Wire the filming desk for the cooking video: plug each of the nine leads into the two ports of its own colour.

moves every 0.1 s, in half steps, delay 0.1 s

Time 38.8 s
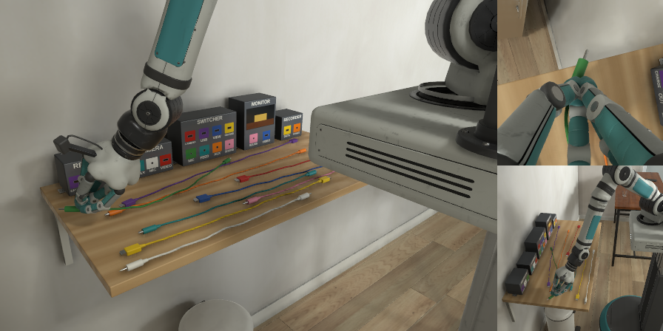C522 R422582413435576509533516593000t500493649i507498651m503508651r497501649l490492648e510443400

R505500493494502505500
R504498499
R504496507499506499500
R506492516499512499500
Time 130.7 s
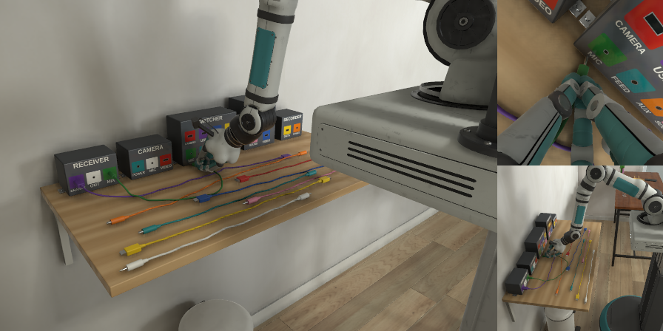C522 R469595499441565547575523562005t500489652i507497651m509508652r498509651l492495651e526457447

R503494497t500517492l515507493
R506488495
R509482492
R509476492t500517492i485505492m486485491r507486493l516505492
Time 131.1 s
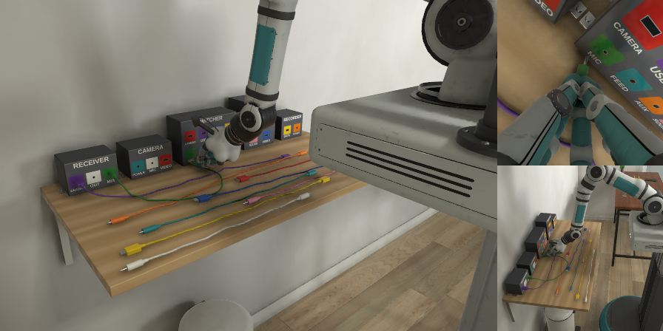C522 R469593498441566547575523562004t500490652i507498651m508508652r497507651l492498651e527455446

R507474493t500518491i484505491m486484490r508485491l517505491
R507478496i482506491m485482489r509485491l519506490
R506486498t500506495i496502498m493494497r501496499l505502498
Rt500505495i497502498m492495497r501497499l504502498
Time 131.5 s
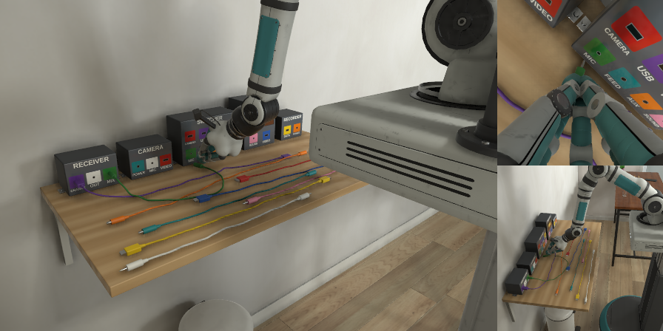C522 R470589497441566547575523562003t500490652i507497651m509508652r498506650l492497651e528451444

Ri497503498
Rm492493496r503495497
Rt500509495i494504497m491490495r505492496l508503496
Rm491489494r506491495l508503496
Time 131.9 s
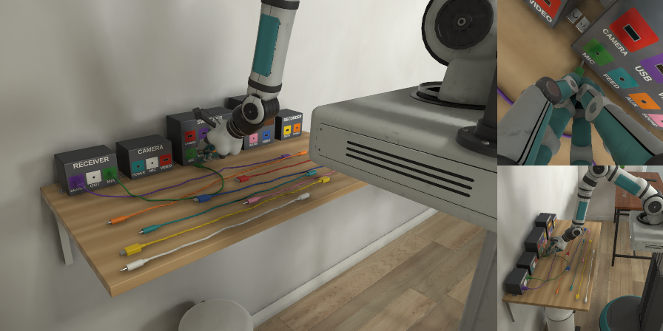C522 R470589497441566547575523562006t500488650i506498650m508510653r497508651l492497651e529450444

Ri494504496l508503496
Rr507490495
Ri494505497
hold
Rm491489494r507491495l506503497
Ri493505496l506503496
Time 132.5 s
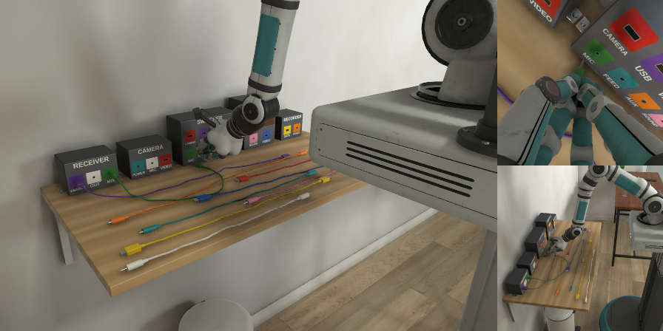C522 R470589497441566547575523562006t500489650i507498650m509510653r498508651l493498651e529451444

Rt500507496m491489494l505503496
Ri492505496r507491495
Rt500507495i491505495m491488493
hold
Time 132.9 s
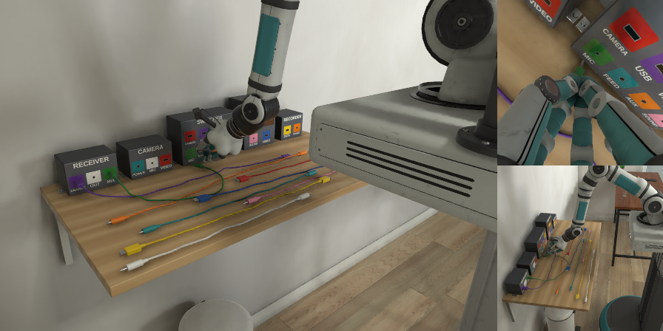C522 R470589497441566547575523562006t500489649i507498651m510509653r499507650l491498651e529451444

Rt500502497i496504497m494493495r504495497l501502498
R504498499t500493498i505501498m501501496r498504498l491499498
R509496498500498500500t500488498i513498497m507509496r494509496l485496497
R511496498500496500500t500489499i513498497m505507495r493510497l485496497
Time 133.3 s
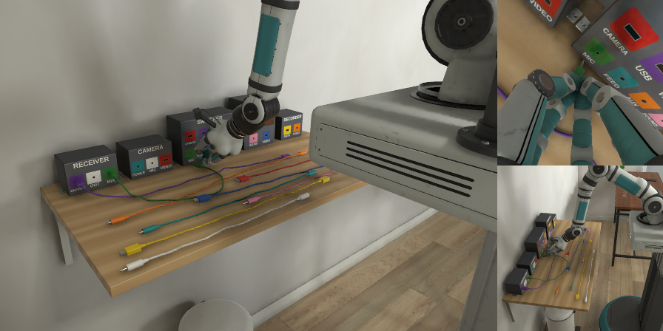C522 R471589497441566547575523562010t500485647i508498649m511510651r498508650l488497649e529450444

R513496499499496501500t500493500r493508498l490497498
R513496499499496501500t500498500m501503498l496498500
R514496498500496500500t500501500i502499500r497502500l500499500
R514496498500496500500m499501500r498501500
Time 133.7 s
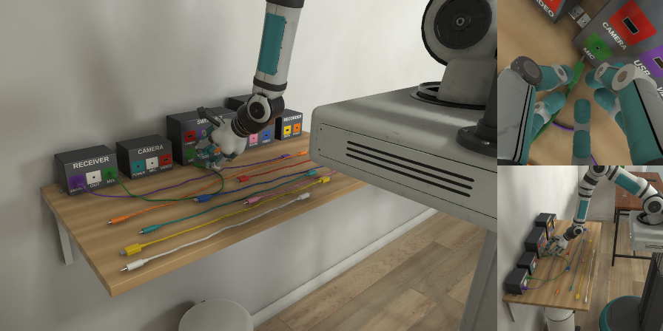C522 R473588497439566545573524564027t500476647i520496647m515516647r491516646l476494647e531450445

R514496498500494500500i500499500m499501500l502500500
R513496499t500501500r498500500
R513496499500496500500t500501500m499500500
R513496499500496500500i500499500m499500500l501500500
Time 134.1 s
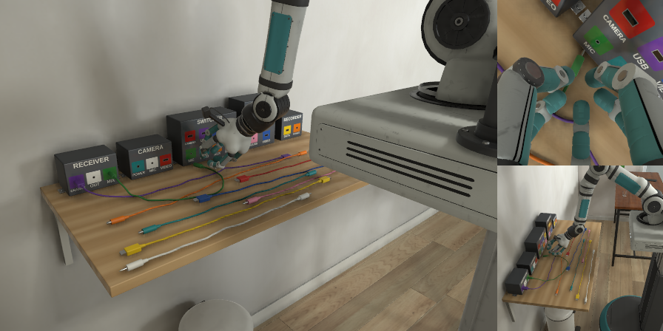C522 R475588496438566543571523567027t500477647i520495647m514517647r489517647l478493647e533449446

R510496499t500501500l501500500
R507496499501498501500m499500500l501500500
Rt500501500m499500500r499500500l501500500
Rl501500500
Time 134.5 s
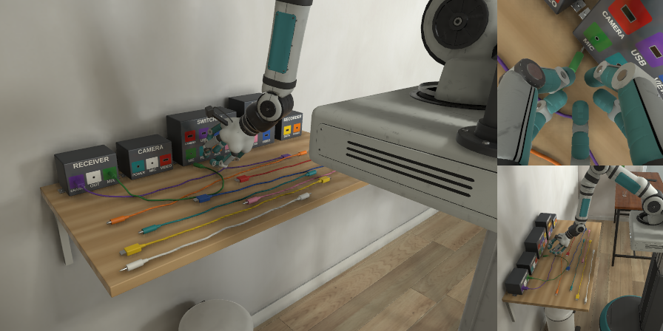C522 R477587496437565542569523568026t500478647i519494647m513517647r488517647l479493647e534448447

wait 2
R490502504
R478508509
R468514512499502499500
R467518514
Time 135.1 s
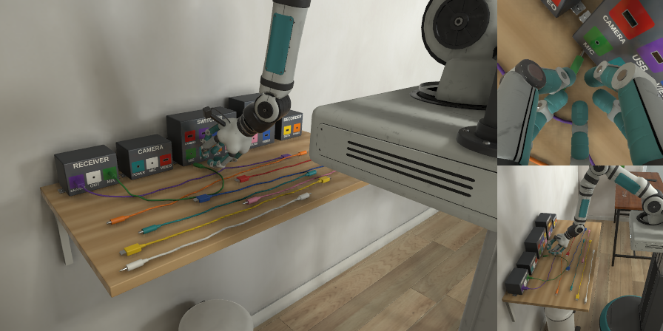C522 R474588497437565542569523568026t500479647i519494647m513517647r488517647l480493647e533450447

R475518511
R488518505
R497514503
R501510501t500502500i497500500m499499500r501499500l502500500
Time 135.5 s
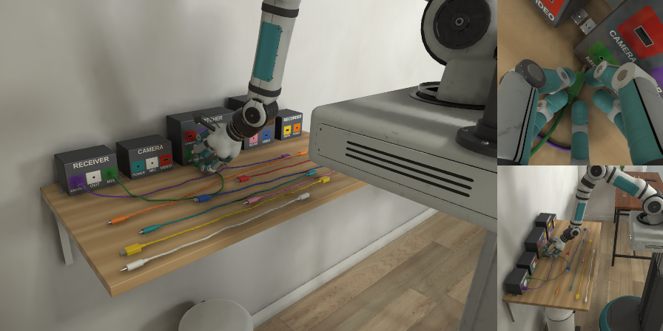C522 R468593499438566542570523567026t500479647i519494647m513517647r488517647l480493647e529455448

R503508500t500505500i494501500m497496500r503496500l505502500
R503508500t500505500
R503508500t500505500i494502500m497496500r501496501l503503501
R503508500t500505500i494502500m497496500r501496501l503503501
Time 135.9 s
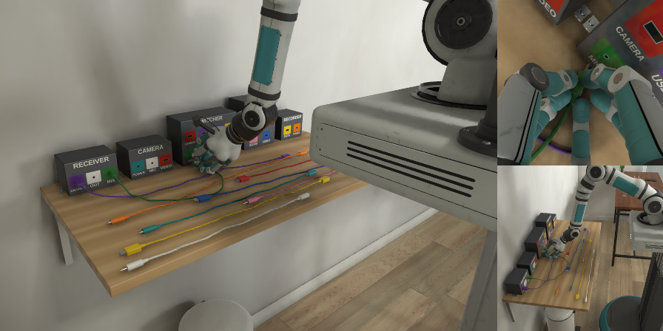C522 R468594499438566542570523567018t500483647i515495647m511515647r492514646l485494646e528456448

Rt500505500i495502499m497496500r501496500l503503500
R501506499t500505500m497496500r501496500l503503500
R503506497t500504497i493502496m496495496r502494497l505504497
R504508499t500514491i479507487m487484487r509483488l518508488
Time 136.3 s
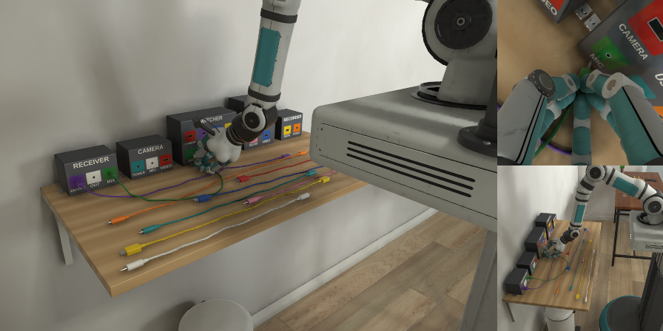C522 R468595499438566542570523567010t500487647i511497647m509511647r495511647l489494646e528457449

Rt500523484i469510476m481475476r516473477l528512477
Rt500526481i466511470m478472471r518470471l532514471
Rt500528479i465511466m477470467r520468467l534515467
Ri467511467m478471468r519469467
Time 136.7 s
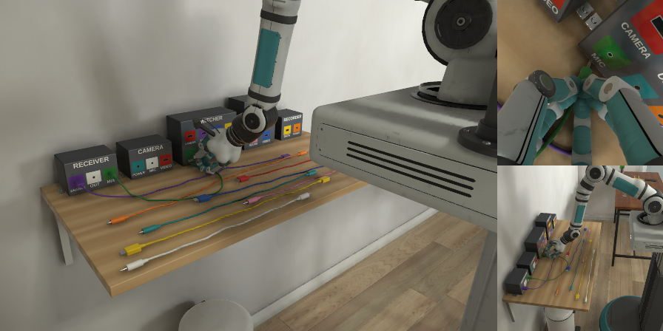C522 R468596499438566542570523567004t500490646i505498645m507508645r497509645l492495645e528458449

Rt500526480i468511469m478472469r519469468l533514468
R503504500t500525481i469510471m479472471r519470470l533514470
R503500500t500525482m479473472r518471471l532513471
R504494499i470510472m480473472
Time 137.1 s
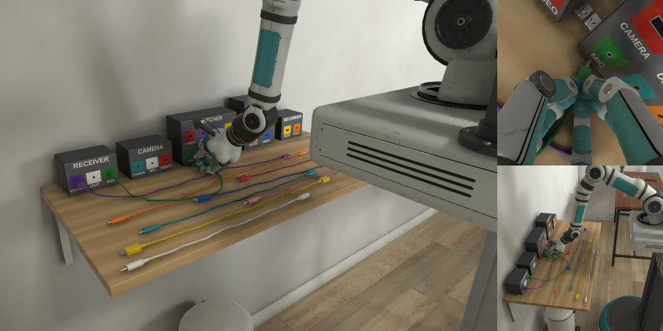C522 R468595499438566542570524567004t500490645i504499644m507508645r497509646l492495645e528458449

R504488496t500524483i471509473m480474473r518471472l531513472
R506482495i472509475m480474474r517472473l531512473
R506478495t500523484m481475475r517473474l530512474
R507478493t500500501i504498503m499500501r497500501l498501501
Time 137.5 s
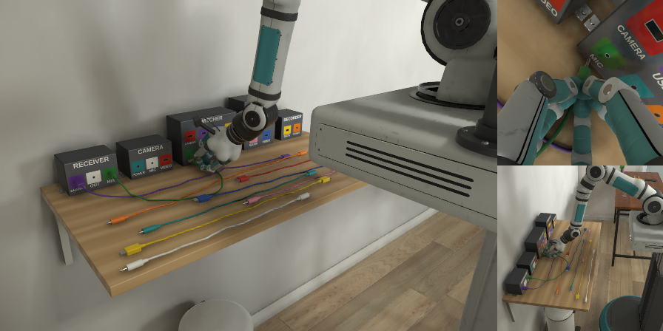C522 R469594499438566542570523567004t500490646i504499644m507508645r497509646l491495646e529456448

R509480492t500506496i493502496m494492494r504490494l509505494
R507480493t500515490i482506486m486482485r511480485l521509485
R507488496t500502499i503499501m497498499r499498500l501502500
R504494499m498499500r498498500
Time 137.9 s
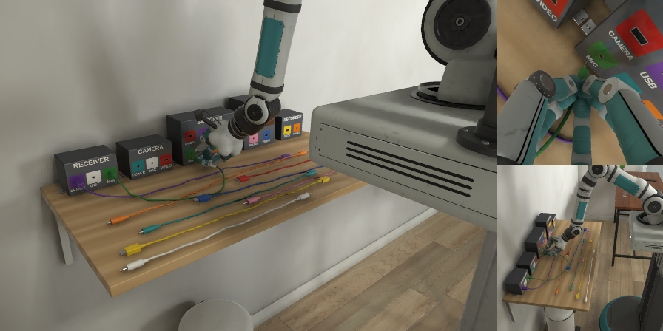C522 R470590498438566542570523567006t500489646i505499645m508509646r496509646l491495646e530452446

Rr497497500l501503500
Rt500503499r499497499l502502499
Ri502499501r499496499
Rr500496499
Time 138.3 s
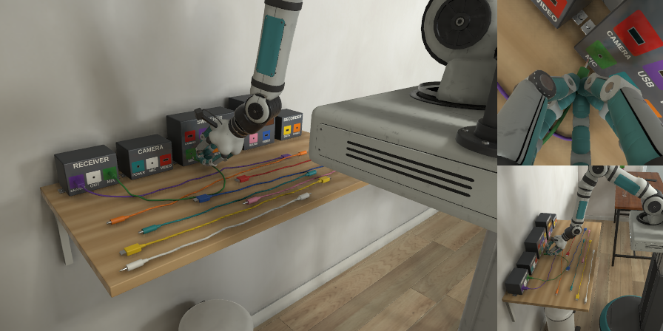C522 R470589497438566542570523567010t500487648i508498646m508511648r494510648l488495648e530451446

Rl504503498
Rr500495498
hold
Rr501495498l505504497
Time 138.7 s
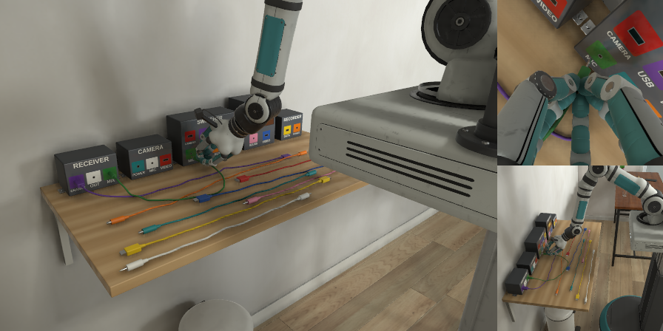C522 R470589497438566542570523567009t500487648i508498646m508511648r494510648l489495648e530451446

Rr501495498
Rr501494498
Rr501494497l506505497
Rl506505496
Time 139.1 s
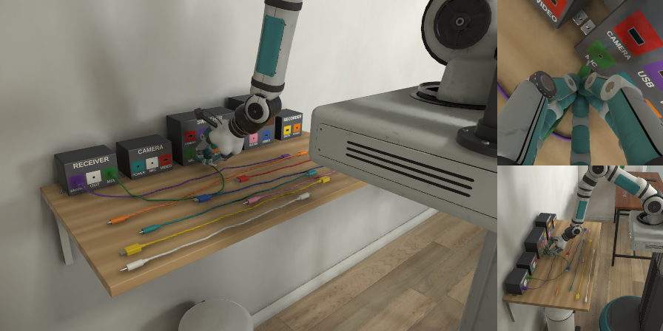C522 R470589497438566542570523567009t500487648i508498646m508511648r494510648l489495648e530451446

Rr501493496
Rl507506495
hold
hold
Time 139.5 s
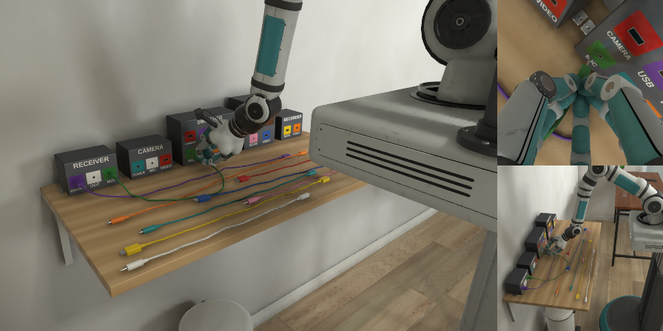C522 R470589497438566542570523567009t500487648i508498646m508511648r494509647l489495648e530451446

R501496499499506499500t500505499i498500501m497496499r500496498l504504498
R499494499496514496500t500507499i495501503m495493500r500497499l502502499
R496490496493522493500t500508498m494493500r500498499
R493490493491528490500t500505498i494501500m494491499r501497499l504502498
